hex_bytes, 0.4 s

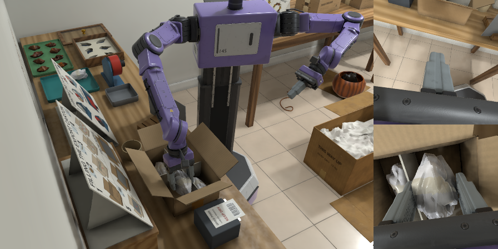R -13 916 818, 10 98 -19, -88 0 -47, 61. L 416 748 1125, -71 54 -45, -53 0 85, 0. Base. Camera 1013, 0 62 78, 100 0 0

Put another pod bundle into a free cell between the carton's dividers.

7D68328DD800800800609800800800800800800FFF800800800
